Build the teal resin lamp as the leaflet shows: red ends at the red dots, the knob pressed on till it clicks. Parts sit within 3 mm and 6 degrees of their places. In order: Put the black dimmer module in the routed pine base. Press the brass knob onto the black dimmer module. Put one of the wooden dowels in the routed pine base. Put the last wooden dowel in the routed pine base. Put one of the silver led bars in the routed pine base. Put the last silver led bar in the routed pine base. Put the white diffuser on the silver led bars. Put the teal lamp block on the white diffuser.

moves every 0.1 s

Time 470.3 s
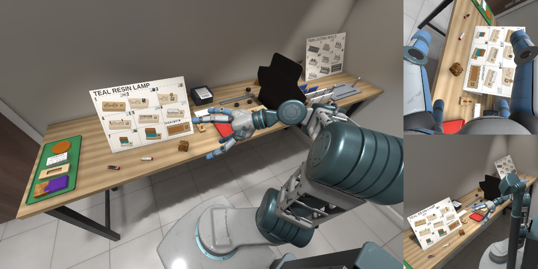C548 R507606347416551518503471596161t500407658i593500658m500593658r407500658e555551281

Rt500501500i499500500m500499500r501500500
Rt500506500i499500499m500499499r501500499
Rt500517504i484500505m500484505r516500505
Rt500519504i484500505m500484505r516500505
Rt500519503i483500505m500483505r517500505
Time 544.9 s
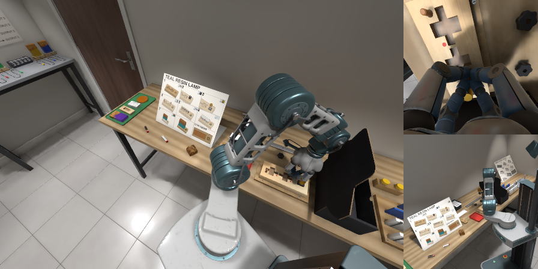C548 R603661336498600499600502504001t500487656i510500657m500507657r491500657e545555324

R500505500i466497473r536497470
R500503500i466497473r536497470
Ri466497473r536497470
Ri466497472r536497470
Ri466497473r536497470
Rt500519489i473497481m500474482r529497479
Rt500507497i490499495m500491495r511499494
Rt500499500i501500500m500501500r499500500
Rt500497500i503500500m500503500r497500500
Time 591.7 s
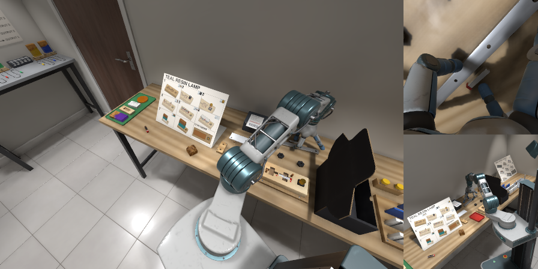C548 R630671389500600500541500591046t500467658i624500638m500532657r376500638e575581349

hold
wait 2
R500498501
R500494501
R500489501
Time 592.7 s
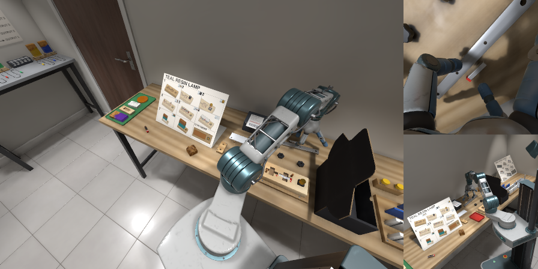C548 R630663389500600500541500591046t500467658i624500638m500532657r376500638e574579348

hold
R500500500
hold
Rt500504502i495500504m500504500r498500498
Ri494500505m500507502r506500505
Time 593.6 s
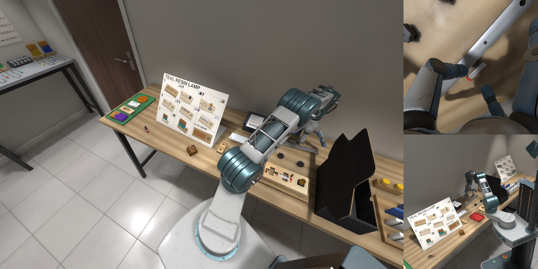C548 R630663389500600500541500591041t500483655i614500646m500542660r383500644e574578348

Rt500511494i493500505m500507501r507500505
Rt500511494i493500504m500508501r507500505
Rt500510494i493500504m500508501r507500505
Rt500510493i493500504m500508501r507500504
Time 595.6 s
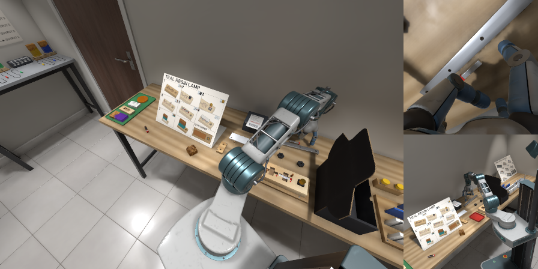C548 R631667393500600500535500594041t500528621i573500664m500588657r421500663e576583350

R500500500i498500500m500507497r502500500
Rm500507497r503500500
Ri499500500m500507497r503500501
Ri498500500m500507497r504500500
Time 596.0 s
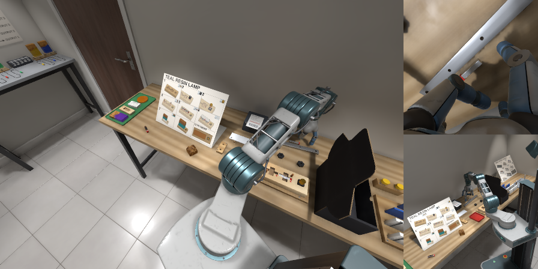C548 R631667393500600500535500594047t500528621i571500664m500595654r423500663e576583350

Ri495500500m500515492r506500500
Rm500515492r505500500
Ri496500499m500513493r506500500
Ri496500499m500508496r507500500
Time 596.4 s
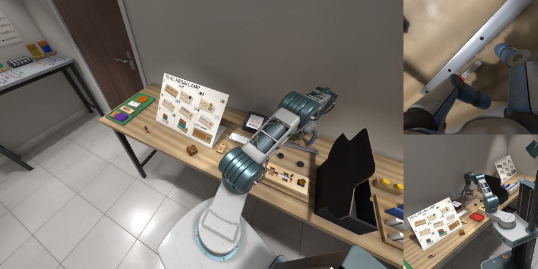C548 R631667393500600500535500594064t500528621i566500663m500611646r430500663e576583350

Ri495500499m500506496
Ri494500499m500506496r506500500
Ri494500499m500506497r506500499
Ri494500499m500504498r506500499
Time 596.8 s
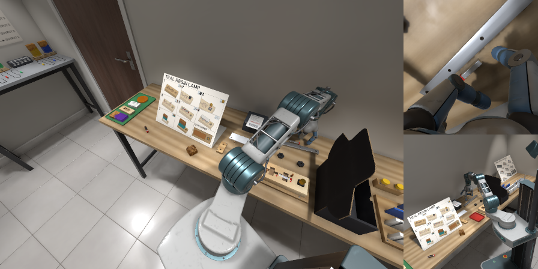C548 R631667393500600500535500594070t500528621i560500662m500618642r436500663e576583350

Ri494500499m500504497r505500499
Ri494500499m500505496r506500499
Ri495500498r506500499
Ri495500498r506500499
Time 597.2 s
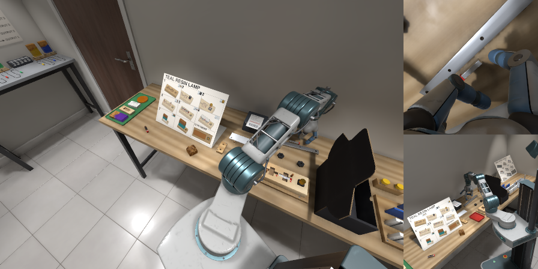C548 R631667393500600500535500594076t500528621i552500660m500624638r444500661e576583350

Ri495500498r505500498
Ri495500498r505500498
Ri495500498r505500498
Rr505500498
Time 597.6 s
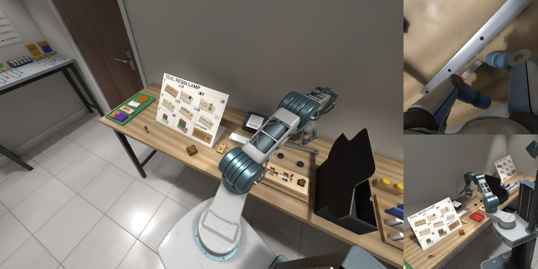C548 R631667393500600500535500594077t500528621i547500658m500624637r450500659e576583350

Rr505500498
hold
hold
R500504500
R500507500
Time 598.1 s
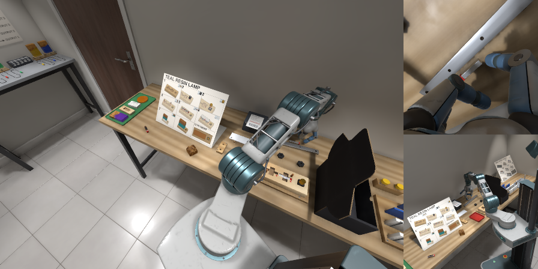C548 R631668393500600500535500594077t500528621i546500657m500624637r454500658e576583351

R500509500
R500509500
R500508500
R500506499
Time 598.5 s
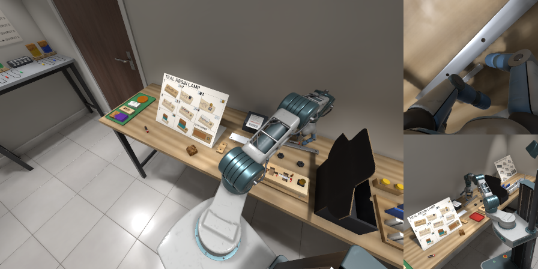C548 R631671393500600500535500594077t500528621i546500657m500624637r454500658e577584351

R498503495500501500500
R495501490500502500500
R493499488500503500500
R493499488500503500500
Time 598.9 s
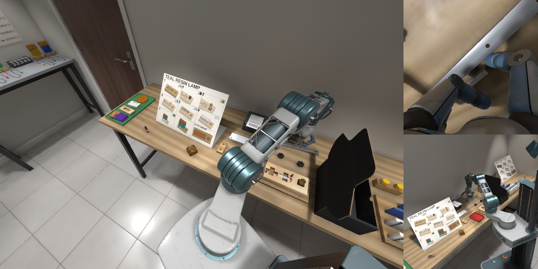C548 R630672390500600500537500593077t500529621i545500657m500624637r454500658e575582349

R494500487500503500500
R494500487500504500500r501500500
R493500487500504500500i499500500
R494500488499503500500
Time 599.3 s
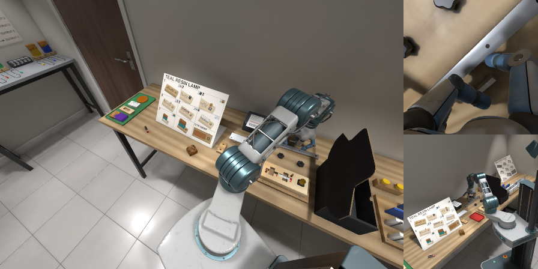C548 R627672384500600500542499591077t500529621i545500657m500624637r455500658e572578347

R495499490499502500500
R497499494499501501500
R502500504497499501500
R508500515495496502500
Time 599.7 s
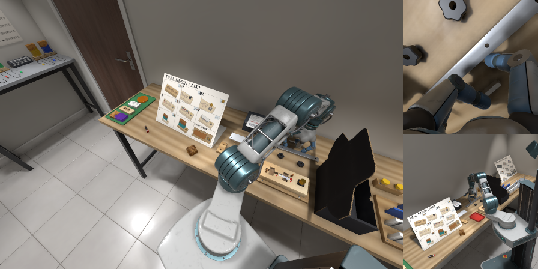C548 R626672382499600499544501590077t500528621i545500657m500624637r455500658e572577347

R510500522495495502500
R511500521495495502500i501500500
R509500519496495502500
R507500517496496502500
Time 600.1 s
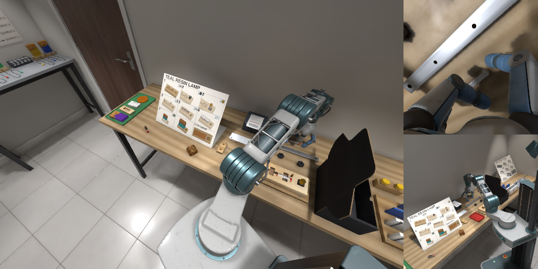C548 R630672391496599491536510593077t500529621i545500657m500624637r455500658e578588354

R504500510
R501500503500499500500
hold
hold
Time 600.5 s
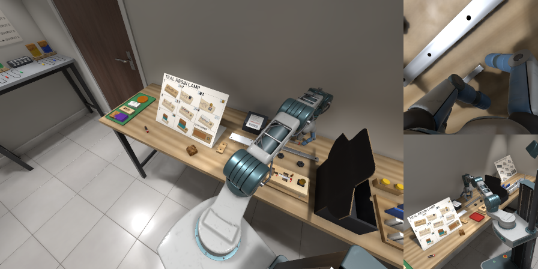C548 R631672393496599489534512593077t500529621i545500657m500624637r455500658e580592356

Ri490500500r509500500
Ri494500502r506500502
Ri485500496r515500496
Ri485500496r515500496
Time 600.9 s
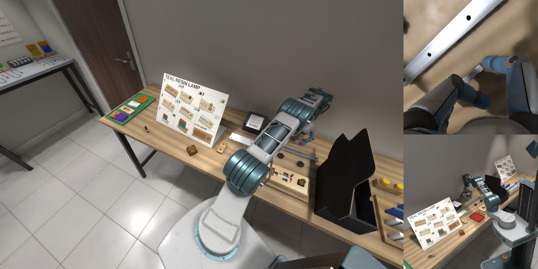C548 R631672393496599489534512593077t500529621i538500658m500624637r463500658e580592356

Ri485500495r515500495
R500500500i485500495r515500495
hold
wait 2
R500496499503500498500
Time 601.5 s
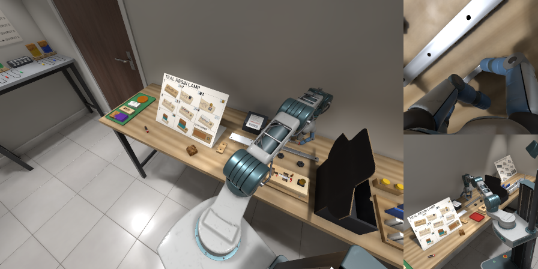C548 R631672393496599489534511593077t500529621i535500657m500624637r466500657e580592356

R500492498507501496500
R498492498511502494500
R498495498514502493500
R498498499516502492500
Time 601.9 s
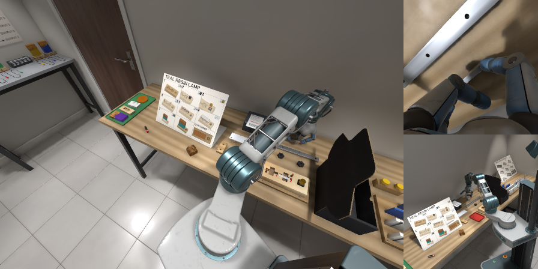C548 R631670393504600504537495593077t500529621i535500657m500624637r466500657e574581350

R499498500516502492500
R498498501516502493500
R499499502516502493500
R499500503516502492500
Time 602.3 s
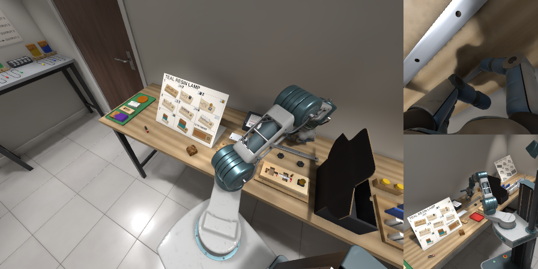C548 R631669394517594530537466586077t500529621i535500657m500624637r466500657e568573342

R499501504516502492500
R499501505516502493500
R499501505516502494500
R500502505516502493500
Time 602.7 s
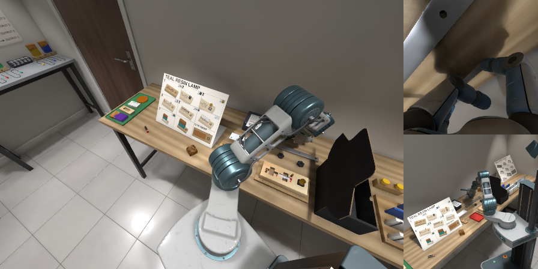C548 R631669397526584548536446576077t500529621i535500657m500624637r466500657e565570338

R500503505516501493500
R500503506516501493500
R500504505515501494500
R499507504512501495500
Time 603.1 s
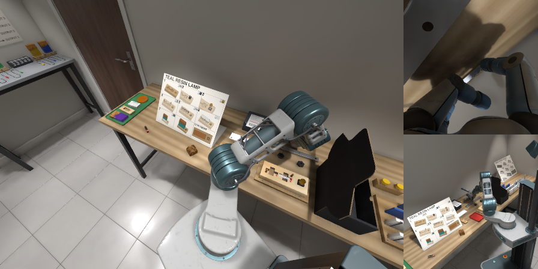C548 R631671400535566566530425559077t500529621i535500657m500624637r466500657e568573335

R500509502508501497500
R500506501504500498500
R500502500
hold
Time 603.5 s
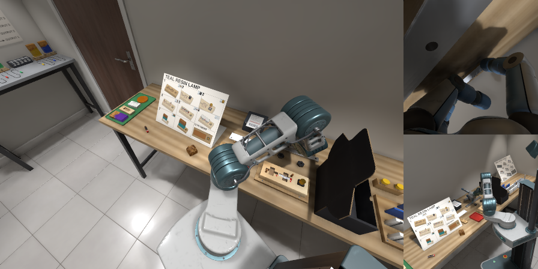C548 R631672401537562569529421555077t500529621i535500657m500624637r466500657e571576334

hold
Rt500494509i509500500m500494505r491500500
Rt500488517i516500503m500486511r484500503
Rm500486511r484500503
Ri516500502m500486510r484500502
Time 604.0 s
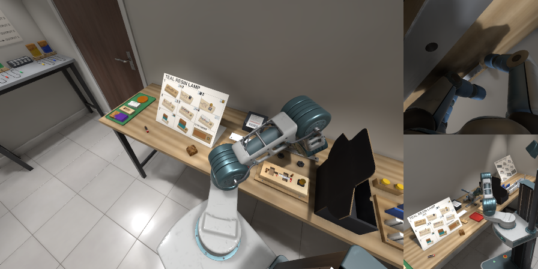C548 R631673401537562569529421555076t500519635i547500659m500614646r454500659e571576334

Ri516500501m500485509r484500501
Ri516500500m500485508r484500500
Ri516500499m500484507r484500499
Ri516500498m500484507r484500498
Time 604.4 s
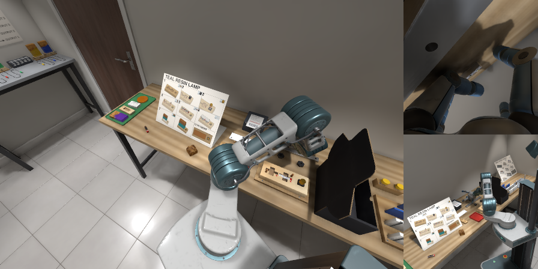C548 R631673401537562569529421555061t500517638i564500659m500597656r436500660e571576334

Ri516500498m500484506r484500498
Ri516500497m500484505r484500497
Ri516500496m500483504r484500496
Ri516500495m500483503r484500495
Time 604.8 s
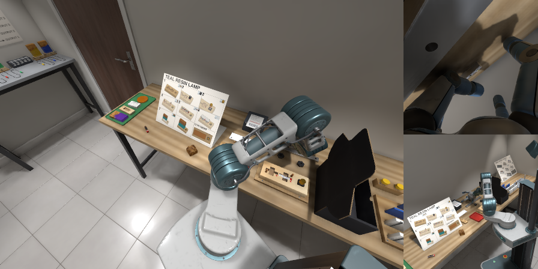C548 R631673401537562569529421555042t500517638i583500656m500578662r417500657e571576334

R500499500i516500494m500484502r484500494
R500491500i516500494m500487501r484500494
R500483500498500502500i513500494m500490500r487500494
R500482501492500505500i510500496m500492500r490500496
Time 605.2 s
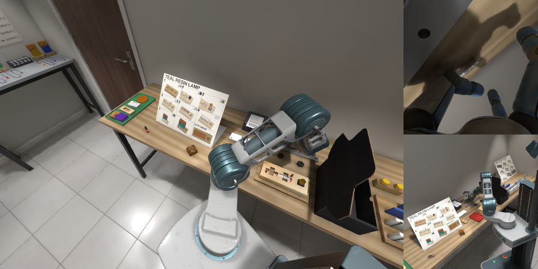C548 R631669401537563569529422555026t500517638i602500650m500561664r399500650e569574333

R501484502487500507500i508500496m500493499r492500496
R501488502485500508500i506500497m500494499r494500497
R501492501484501509500i506500497m500495499r494500497
R502495502484501509500i505500498m500495499r495500498
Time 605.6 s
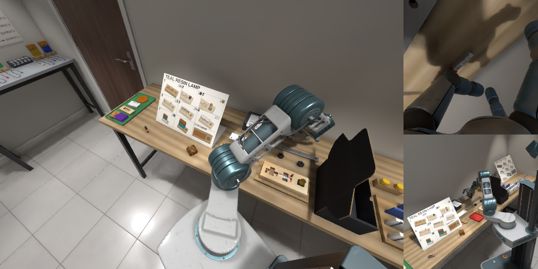C548 R631664401528579554538439570018t500517638i610500646m500553663r390500646e564569337

R502496503484500508500i504500498m500495498r496500498
R501498502484500508500i504500498m500495498r496500498
R501499502484500509500i505500497m500495498r496500498
R501499503484500509500m500495498r496500498
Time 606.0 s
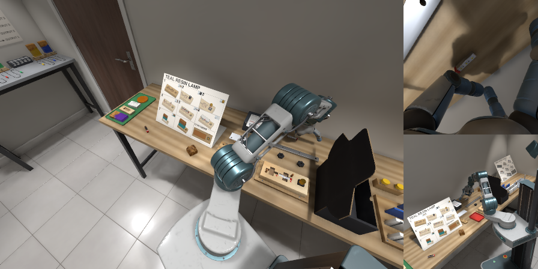C548 R631663401518593533544462581012t500517638i615500643m500547661r385500643e567572343

R502500503484501509500i504500497m500494498r496500498
R501500502484501509500i504500498m500495498r496500497
R501500502484500508500i504500498m500495498r495500497
R501500502486500507500i504500498m500496498r495500497
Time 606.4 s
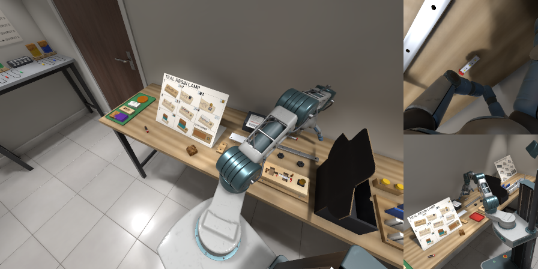C548 R632663402505599510548488587006t500517638i620500640m500541659r380500640e574581350

R500500502489500506500i504500497r496500497
hold
R500501500498500501500
R499500500
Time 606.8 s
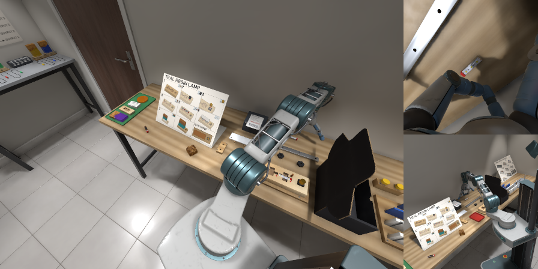C548 R631663402500600500549500587003t500517638i624500638m500539658r376500638e578588354

hold
Rt500492508m500492501
Rt500477518m500494502
Rt500482512m500494502
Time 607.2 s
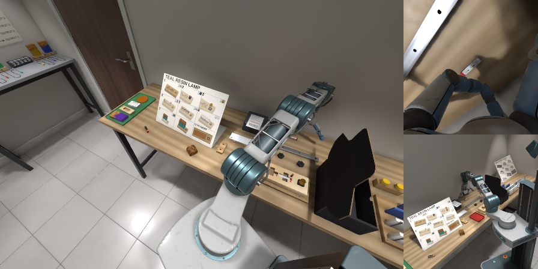C548 R631663402500600500548500587008t500508646i624500638m500534658r376500637e578589354

Rt500484507m500492500
Rt500486504m500491499
Rt500484505m500490498
Rt500488504m500492499
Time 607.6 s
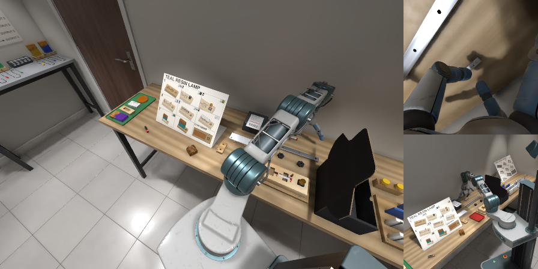C548 R631663402500600500548500587020t500486656i624500638m500525658r376500637e578589354

hold
hold
hold
hold
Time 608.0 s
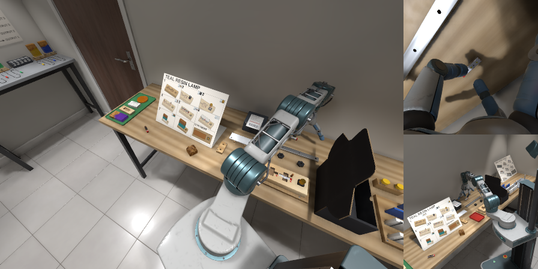C548 R631663402500600500548500587021t500480658i624500638m500520658r376500637e578589354

R500505499
R500511499500499500500
R500515500
R500516500
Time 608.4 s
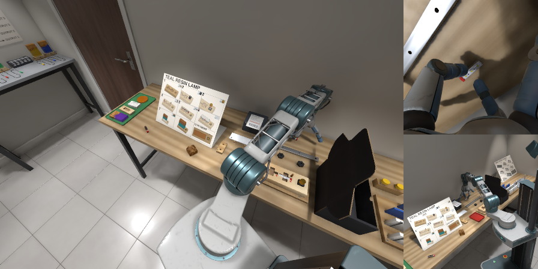C548 R631668402500600500548500588021t500480658i624500638m500520658r376500637e578590355

R500515500
R500512500
hold
R500501499
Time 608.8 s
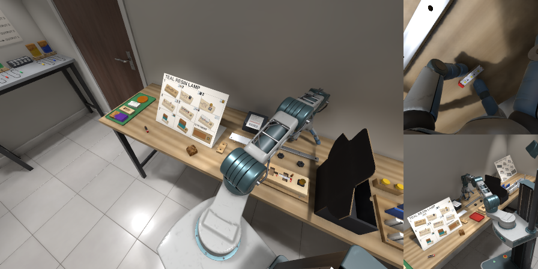C548 R631672402500600500548500588021t500480658i624500638m500520658r376500637e578591355

R500500499
hold
Rt500505500m500494500
hold
Rt500506500m500494500
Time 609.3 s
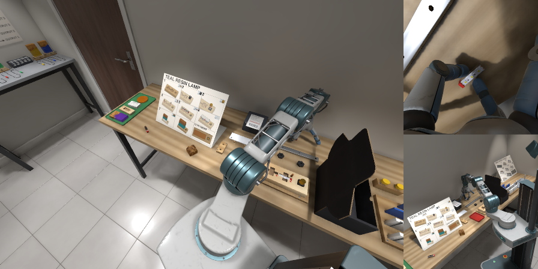C548 R631672402500600500548500588014t500484658i624500638m500516658r376500637e578591355

Rt500506500m500494500
Rt500506500m500494500
Rt500503498i499500501m500495497r500500501
Rt500506495i496500503m500488493r502500502
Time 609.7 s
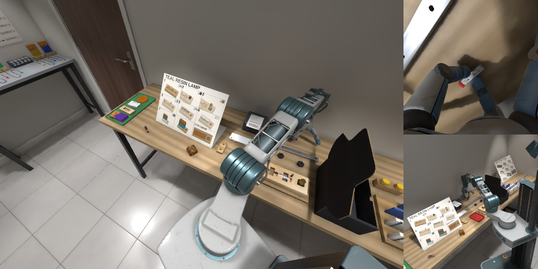C548 R631672402500600500548500588008t500487659i624500638m500514659r376500637e578591355

Rt500510493i494500505m500482489r505500505
Ri493500505r507500506
Rt500511494i493500505r507500505
Ri493500505r507500505
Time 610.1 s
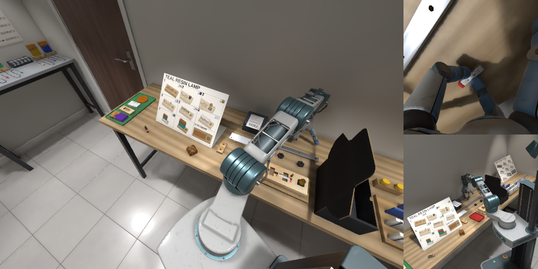C548 R631672402500600500548500588007t500487657i617500643m500513658r382500643e578591355

Ri494500504r507500505
Ri495500504m500483490r507500505
R500498500t500510495i495500503r507500505
R499491498i495500503r507500505
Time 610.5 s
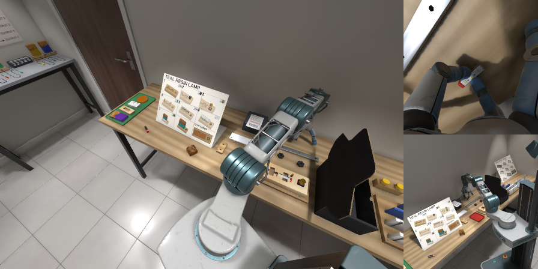C548 R631672402500600500548500588007t500487657i610500648m500513657r390500649e578591355

R496482495i495500504r507500504
R486476485i496500503r508500504
R476475474500499500500i496500503r506500503
R467476462i493500504r506500503
